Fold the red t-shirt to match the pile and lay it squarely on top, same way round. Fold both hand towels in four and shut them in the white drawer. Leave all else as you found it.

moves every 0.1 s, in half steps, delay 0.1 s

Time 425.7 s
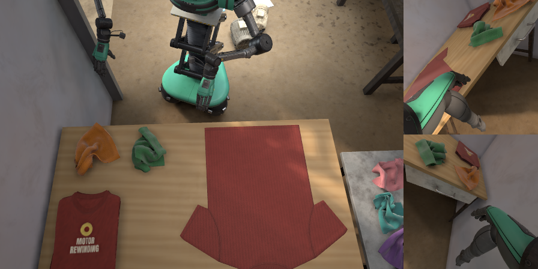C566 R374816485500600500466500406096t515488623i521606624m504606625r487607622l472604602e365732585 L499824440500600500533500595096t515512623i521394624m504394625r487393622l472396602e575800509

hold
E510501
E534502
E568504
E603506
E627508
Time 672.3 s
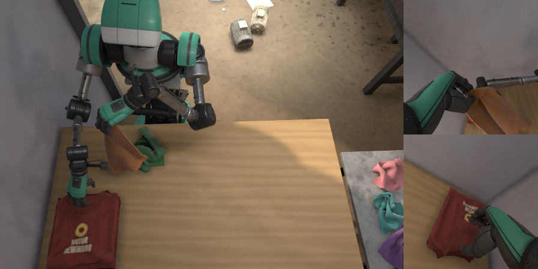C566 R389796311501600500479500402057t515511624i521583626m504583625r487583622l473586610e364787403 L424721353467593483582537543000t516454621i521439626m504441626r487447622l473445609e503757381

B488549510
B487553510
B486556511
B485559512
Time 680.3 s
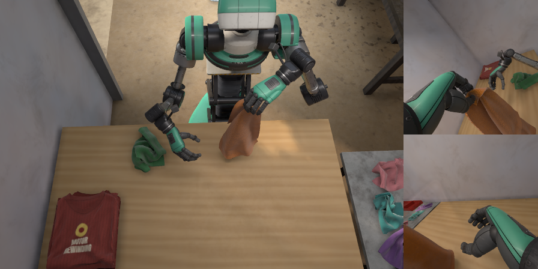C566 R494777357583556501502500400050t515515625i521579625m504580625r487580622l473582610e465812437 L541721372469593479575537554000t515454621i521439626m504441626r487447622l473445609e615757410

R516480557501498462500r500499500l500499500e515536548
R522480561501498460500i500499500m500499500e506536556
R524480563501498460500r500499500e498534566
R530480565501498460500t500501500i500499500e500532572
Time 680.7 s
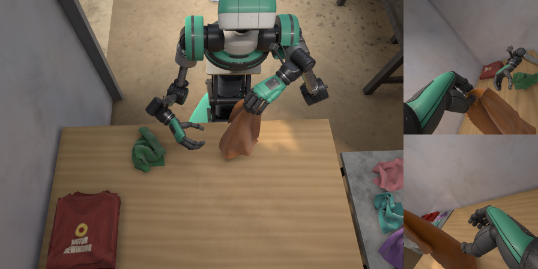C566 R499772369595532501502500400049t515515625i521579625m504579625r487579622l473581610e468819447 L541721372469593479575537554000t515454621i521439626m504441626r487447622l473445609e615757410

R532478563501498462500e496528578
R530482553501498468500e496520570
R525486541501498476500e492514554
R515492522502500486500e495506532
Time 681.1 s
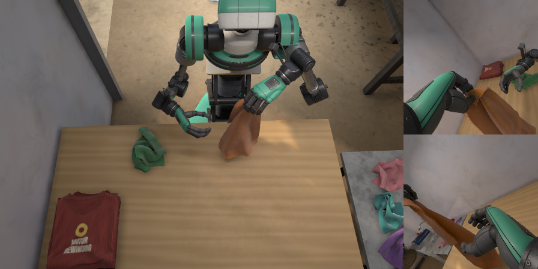C566 R504767379599511502502500400048t515516625i521578625m504578625r487579622l473581610e466823461 L541721372469593479575537554000t515454621i521439626m504441626r487447622l473445609e615757410

hold
hold
hold
hold
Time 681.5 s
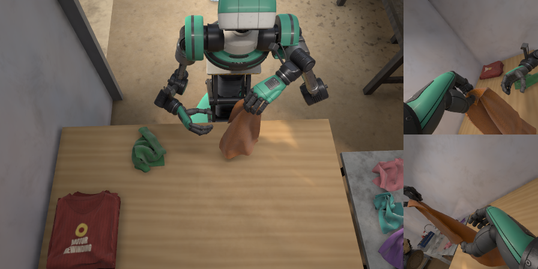C566 R505767380600508501501501400048t515516625i521578625m504578625r487579622l473581610e466824463 L541721372469593479575537554000t515454621i521439626m504441626r487447622l473445609e615757410

hold
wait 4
R506502500t500503500i500499500m500499500r500499500l500498500
R514502500t501508499i500496500m500498500r500497500l500497500
R524504501498498500500t500502500i500499500m500499500
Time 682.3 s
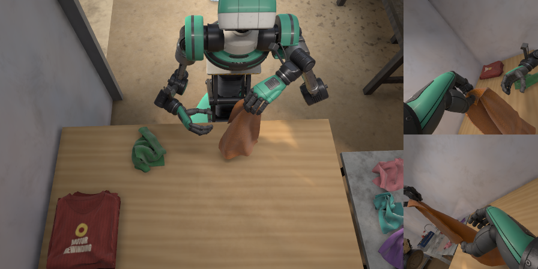C566 R506767380600509501501500400043t515519624i521577625m504577625r487577622l473579610e467824463 L541721372469593479575537554000t515454621i521439626m504441626r487447622l473445609e615757410

R530506501t500509498i500494499m500496499r500497500l500497500
R532506501t500499500i500498500m500498500l500500499
R532506501t500503500i500498500r500497500l500497500e498502508
R532506501t501510498i500495499m500497499l500498500e494500508
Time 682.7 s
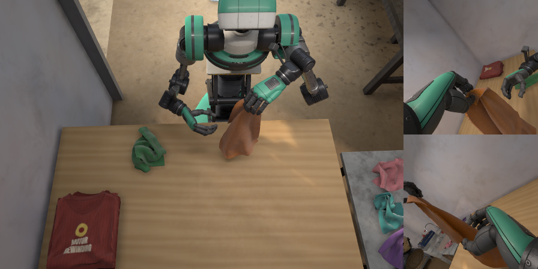C566 R512768380600508502502499400036t515523624i521573625m504575625r487575622l473577609e468825464 L541721372469593479575537554000t515454621i521439626m504441626r487447622l473445609e615757410

R532506501t500499500i500500501m500499500
R532504501t500502500i500498500m500498500l500499500
R532504501t499493502i500501501
R532502503e494500502
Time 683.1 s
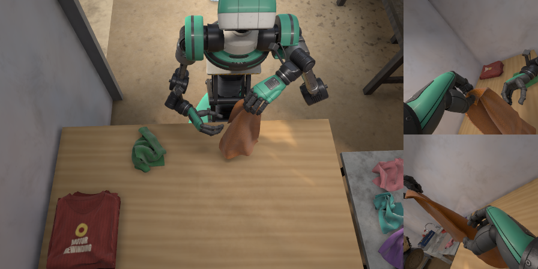C566 R518770380600509502502500400031t515526624i521571625m504573625r487573622l473575609e469825465 L541721372469593479575537554000t515454621i521439626m504441626r487447622l473445609e615757410

R532500503i500501500e478496503
R532502503t500499500e482496501
R532502503e500498500
R534502505e512502498
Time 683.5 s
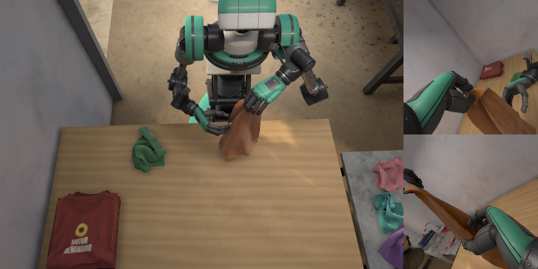C566 R525770380600509502502500400035t515522625i521572625m504572625r487573622l473575609e467825465 L540721372469593479575537554000t515454621i521439626m504441626r487447622l473445609e615757410

R532500505e514502498
R526498503
R518498503
R510500502
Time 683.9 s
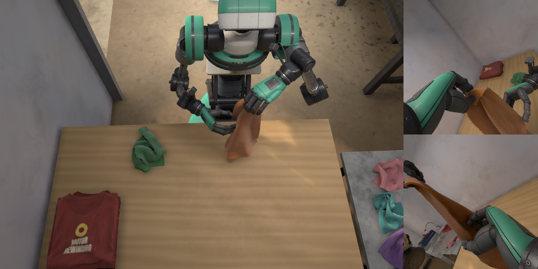C566 R531770381600509502502499400035t515522625i521572625m504572625r487573622l473575609e469825465 L541721372469593479575537554000t515454621i521439626m504441626r487447622l473445609e615757410

hold
hold
hold
hold
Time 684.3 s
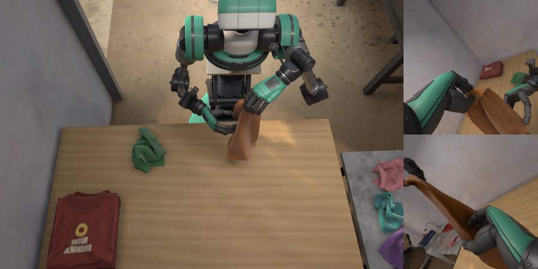C566 R531770381600509502502500400035t515522625i521572625m504572625r487573622l473575609e469825465 L541721372469593479575537554000t515454621i521439626m504441626r487447622l473445609e615757410

hold
hold
hold
hold
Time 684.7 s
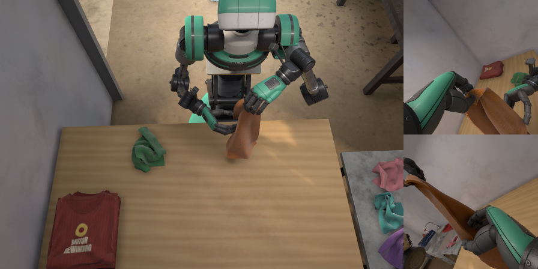C566 R531770381600509502502500400035t515522625i521572625m504572625r487573622l473575609e469825465 L541721372469593479575537554000t515454621i521439626m504441626r487447622l473445609e615757410

hold
hold
hold
R500498502
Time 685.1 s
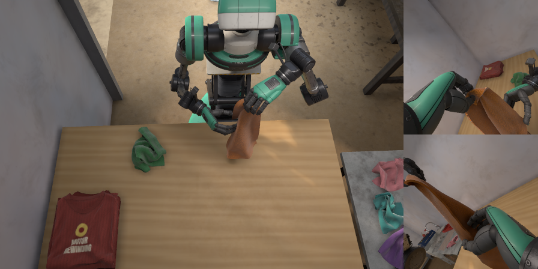C566 R531770381600509502502500400035t515522625i521572625m504572625r487573622l473575609e469825465 L541721372469593479575537554000t515454621i521439626m504441626r487447622l473445609e615757410

R500498506t500501500i500499500m500498500r500498500l500498500
R502498510t500505499i500498500m500499500r500494500l500494500
R504498512t500503500m500499500r500497500l500499500
R508498510t500505499i500498500r500496500l500496500
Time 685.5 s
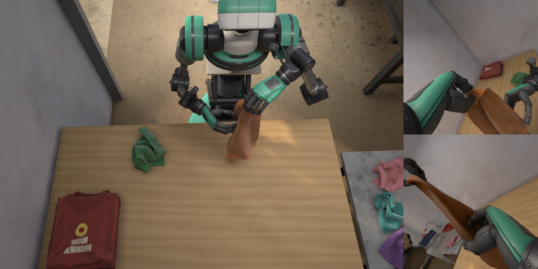C566 R531770382600509502502500400031t515524624i521570625m504571625r487569622l473571609e469825466 L541721372469593479575537554000t515454621i521439626m504441626r487447622l473445609e615757410

R510498508t501512497i500494498m500497499r500497500l500497500
R512498504t500501500i500498500m500497500r500500499l500499500
R514498502t501506499i500496500m500498500r500498500l500498500
R512498500t501515495i500491498m500496499l500498500
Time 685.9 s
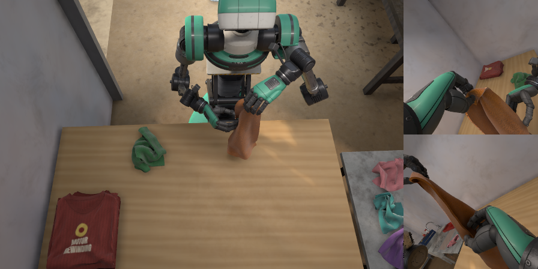C566 R533770384600509502502500400022t515531623i521567625m504568625r487567621l473569609e470825466 L541721372469593479575537554000t515454621i521439626m504441626r487447622l473445609e615757410

R508498500t502522492i500487496m500494498r500497500l500496500
R504500500t501512496i500493498m500495499r500497500
Rt500500501i500499500m500499500r500497500l500497500
Rt500496502i500500501m500501501r500497500l500497500
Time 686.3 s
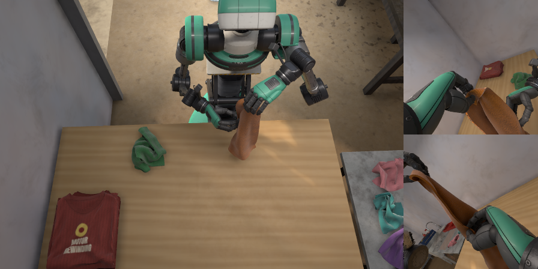C566 R535770384600509502502500400002t516544619i521560623m504563623r487563622l472565609e470826466 L541721372469593479575537554000t515454621i521439626m504441626r487447622l473445609e615757410

Rt500494503r500497500l500497500
Rt500494503i500501501
Rt499495502m500500501r500498500l500498500
Rr500498500
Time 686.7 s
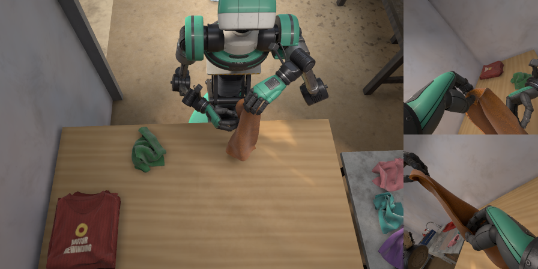C566 R535770384600509502502500400010t516538623i521560625m504564624r487560622l472562609e470826466 L541721372469593479575537554000t515454621i521439626m504441626r487447622l473445609e615757410

Rt500503499i500498499m500498500l500498500
hold
Rt501512496i499493498m500496499
Rt502520491i499489496m500494498
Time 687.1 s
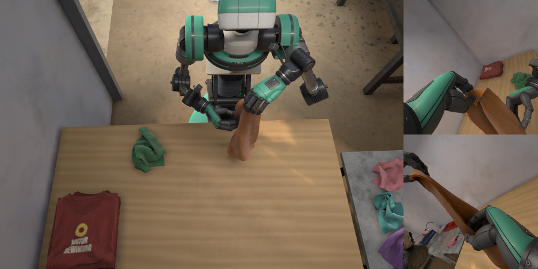C566 R535770384600509502502500400006t516540622i521559624m504562625r487558622l472560609e470826466 L541721372469593479575537554000t515454621i521439626m504441626r487447622l473445609e615757410

Rt503522489i499488495m500493497r500499500
Ri500487495l500499500
Rt503521490m500497499r500498500
Ri499486495l500499500
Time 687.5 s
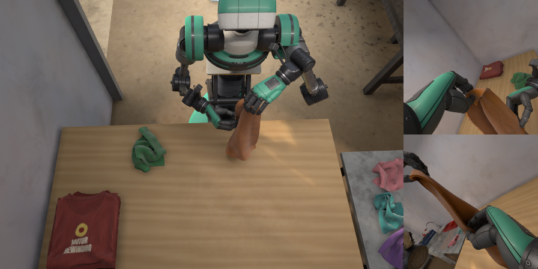C566 R535770384600509502502500400000t516544621i521558624m504556622r487557622l472559609e470826466 L541721372469593479575537554000t515454621i521439626m504441626r487447622l473445609e615757410

Rm500497500r500498500l500499500
Rt503521489i499484494l500498500
Rt503522489m500497499r500498500
Rm501497499l500498500
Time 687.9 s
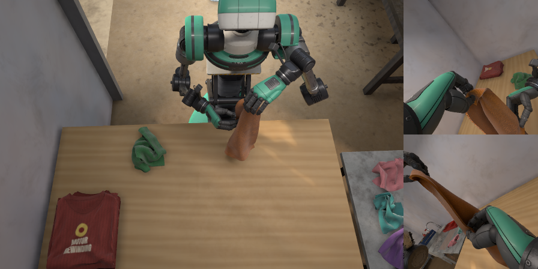C566 R535770384600509502502500400000t516544621i521558624m504555623r487555622l472557609e470826466 L541721372469593479575537554000t515454621i521439626m504441626r487447622l473445609e615757410

Ri498484494m501497499
Ri498483494m500496499r500499500
hold
Rt503523488l500499500
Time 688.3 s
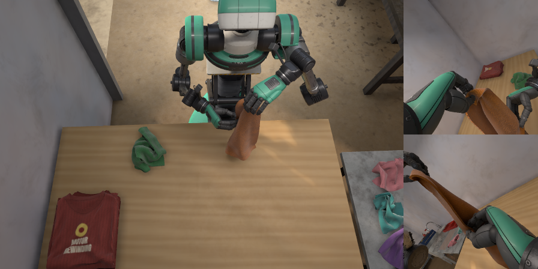C566 R535770384600509502502500400000t516544622i522558625m504554623r487554622l472556609e470826466 L541721372469593479575537554000t515454621i521439626m504441626r487447622l473445609e615757410

Ri498483493m500496498r500499500
Rt503524488l500499500
hold
Ri497482493l500499500
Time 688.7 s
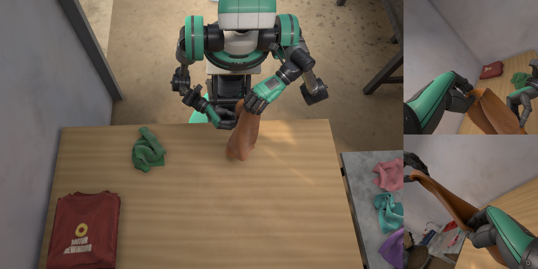C566 R535770384600509502502500400000t516545622i523558625m504554623r487553622l472555609e470826466 L541721372469593479575537554000t515454621i521439626m504441626r487447622l473445609e615757410

Rr500499500
Rm501496499
hold
Rt504524487i499481492m501496498l500499500
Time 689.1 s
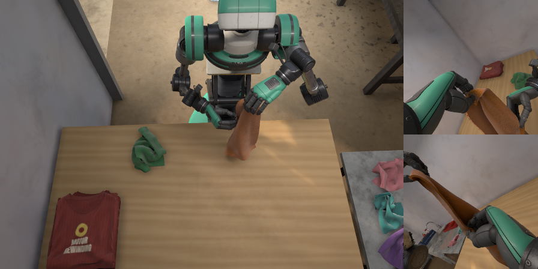C566 R535770384600509502502500400000t515545622i521558625m504553623r487552622l472554609e470826466 L541721372469593479575537554000t515454621i521439626m504441626r487447622l473445609e615757410

Rt504525487r500499500
R500498500
R496496496500500506500 L506498496
R490492492498502512500 L514500492500498500500
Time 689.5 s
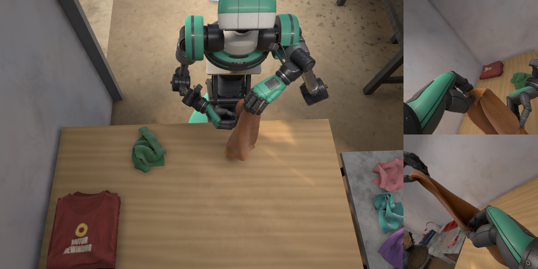C566 R535770383599510502502500400000t515545622i520558625m504553623r487551622l472553609e470825465 L541721372469593479575537554000t515454621i521439626m504441626r487447622l473445609e615757410

R482488485495504520500 L526500485500496500500
R479482479495506524500 L533502481
R479478477495508528500 L535502479500496500500
R479478475493508528500 L533504481500496498500
